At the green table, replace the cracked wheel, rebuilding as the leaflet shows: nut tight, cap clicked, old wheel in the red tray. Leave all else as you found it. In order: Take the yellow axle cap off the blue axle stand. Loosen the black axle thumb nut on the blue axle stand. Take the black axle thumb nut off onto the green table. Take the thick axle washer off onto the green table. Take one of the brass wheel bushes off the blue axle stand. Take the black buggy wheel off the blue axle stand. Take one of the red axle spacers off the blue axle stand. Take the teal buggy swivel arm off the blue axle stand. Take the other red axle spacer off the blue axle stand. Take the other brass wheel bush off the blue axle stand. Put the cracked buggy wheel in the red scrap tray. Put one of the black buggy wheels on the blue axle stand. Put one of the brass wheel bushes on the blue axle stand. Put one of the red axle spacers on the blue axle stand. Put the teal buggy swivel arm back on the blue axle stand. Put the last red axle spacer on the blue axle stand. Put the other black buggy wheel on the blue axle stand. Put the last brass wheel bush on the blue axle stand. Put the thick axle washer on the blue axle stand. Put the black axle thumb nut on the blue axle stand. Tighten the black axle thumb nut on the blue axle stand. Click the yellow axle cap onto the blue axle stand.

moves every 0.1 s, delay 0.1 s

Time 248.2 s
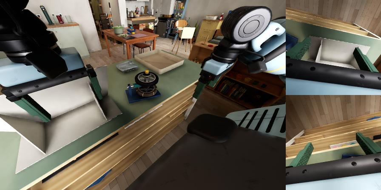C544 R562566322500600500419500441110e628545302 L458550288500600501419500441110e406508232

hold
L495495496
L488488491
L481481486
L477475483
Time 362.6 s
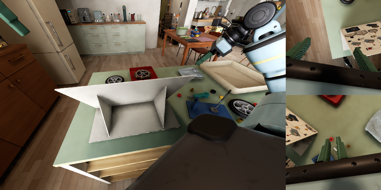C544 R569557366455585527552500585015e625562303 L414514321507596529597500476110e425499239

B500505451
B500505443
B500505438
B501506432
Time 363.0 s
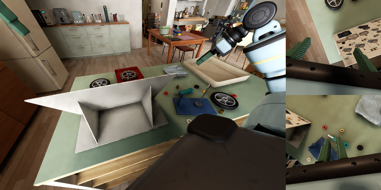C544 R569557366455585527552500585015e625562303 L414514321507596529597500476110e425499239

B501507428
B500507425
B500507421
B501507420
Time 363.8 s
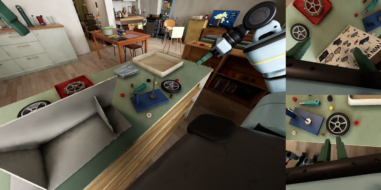C544 R569557366455585527552500585015e625562303 L414514321507596529597500476110e425499239

B500506432
B501505438
B501505444
B500504451
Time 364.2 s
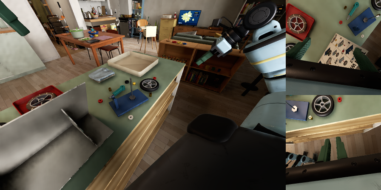C544 R569557366454585528552500585015e625562303 L414514321507596529597500476110e425499239

B500504460
B500503469
B500502478
B500501487
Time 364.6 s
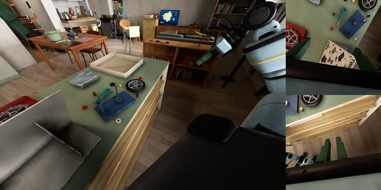C544 R569556366455585528552500585015e625562303 L414514321507596529597500476110e425499239

hold
hold
L491507494500499500500
L483515487501497500460
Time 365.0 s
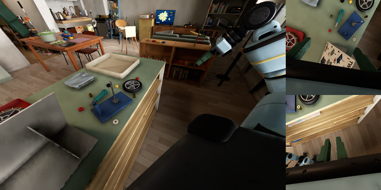C544 R569557366455585527552500585015e625562303 L414514321507596529597500476110e425499239

L474522480502496500460
L469528476502494499460
L466531474502493499460
L466531474503492499460
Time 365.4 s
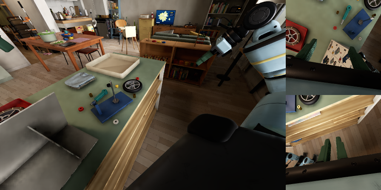C544 R569557366455585527552500585015e625562303 L404523313505595531598501483074e406499224

L465531473503491499460
L465531473503491500469e474511462
L465531474503490500500
L465531474503489500500e477521465
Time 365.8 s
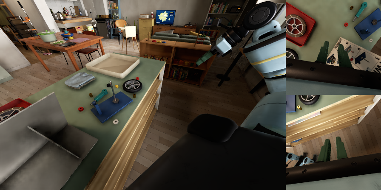C544 R569556366455585527552500585015e625562303 L388537301501593536600500496017e391505207

L465531474504489500500e478525466
L465531474504489500500
L465530473503489501500
L464531473503489501500
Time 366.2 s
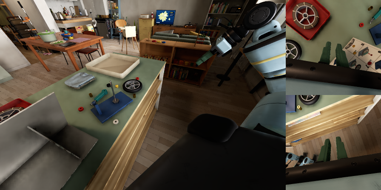C544 R569556366455585527552500585015e625562303 L373551290495591541599500513014e382514191

L465531474504489501500
L465532473504490501500
L464531473503490501500
L464531473503490501500e497515477
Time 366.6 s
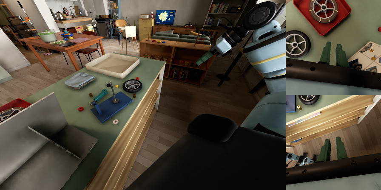C544 R569557366455585527552500585015e625562303 L357565278486588545596500529014e378523177

L465531473503491501500
L465531473502492501500
L465530473502492501500
L467528474502493501500
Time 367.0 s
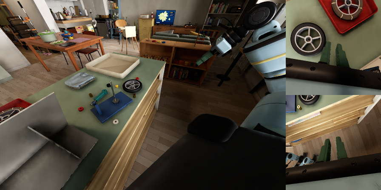C544 R569557366455585527552500585015e625562303 L341579266479586546591500542014e377531167

L474523480501496501500
L483516487501498501500
L491507493
L497502497500499500500
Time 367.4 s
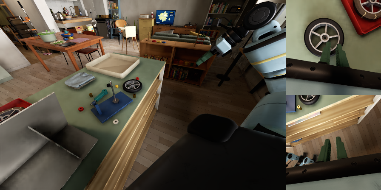C544 R569557366455585527552500585015e625562303 L330589257475585547588500548014e377536162

hold
hold
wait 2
L500500501
hold
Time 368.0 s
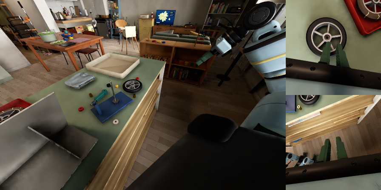C544 R569557366455585527552500585015e625562303 L329589256474585546587500549014e377536162

L500500501
hold
hold
L491504497500511500500
L483509494500522500500
